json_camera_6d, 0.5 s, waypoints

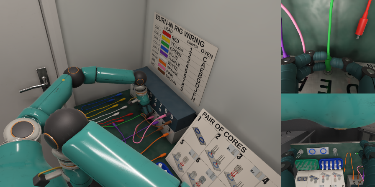R -138 239 502, -5 76 65, -52 -57 63, 126, tips 0 -75 146, 12 74 147, -12 74 147. L 23 112 1120, 12 79 60, -48 -48 73, 5, tips 0 12 128, 12 -9 130, -12 -11 130. Base. Camera 840, 6 -76 -64
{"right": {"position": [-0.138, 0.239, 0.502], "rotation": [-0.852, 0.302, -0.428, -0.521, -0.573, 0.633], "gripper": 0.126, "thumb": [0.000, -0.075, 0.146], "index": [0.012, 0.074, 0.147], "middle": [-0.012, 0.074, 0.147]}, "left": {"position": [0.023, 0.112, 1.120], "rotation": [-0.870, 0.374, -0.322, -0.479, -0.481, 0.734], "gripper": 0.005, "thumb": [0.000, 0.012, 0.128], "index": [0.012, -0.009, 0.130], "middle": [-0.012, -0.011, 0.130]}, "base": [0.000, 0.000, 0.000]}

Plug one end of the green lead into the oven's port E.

{"right": {"position": [-0.138, 0.239, 0.503], "rotation": [-0.851, 0.298, -0.432, -0.522, -0.573, 0.632], "gripper": 0.126, "thumb": [0.000, -0.075, 0.146], "index": [0.012, 0.074, 0.147], "middle": [-0.012, 0.074, 0.147]}, "left": {"position": [0.035, 0.107, 1.127], "rotation": [-0.869, 0.379, -0.318, -0.479, -0.481, 0.734], "gripper": 0.000, "thumb": [0.000, -0.002, 0.119], "index": [0.012, 0.001, 0.123], "middle": [-0.012, 0.002, 0.123]}, "base": [0.000, 0.000, 0.000]}
